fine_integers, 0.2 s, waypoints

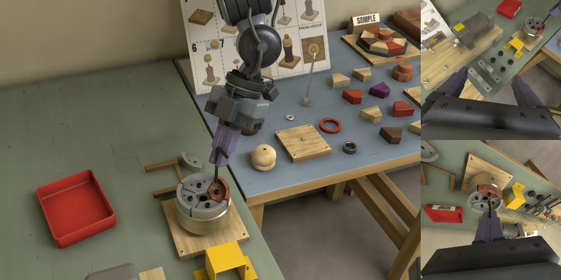R 487 -264 166, 49 9 -87, -21 98 -2, 4. L 611 88 214, 25 -65 -72, -96 -25 -11, 94. Base. Camera 877 140 705, -50 -55 -66, -74 67 0
48652,-26387,16585,-2834,26019,531,425,61085,8815,21423,20263,-16404,9131,9400,0,0,0

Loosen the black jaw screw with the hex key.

48622,-26332,15573,-2255,26142,600,0,61079,8815,21439,20259,-16403,9134,9400,0,-2,-1
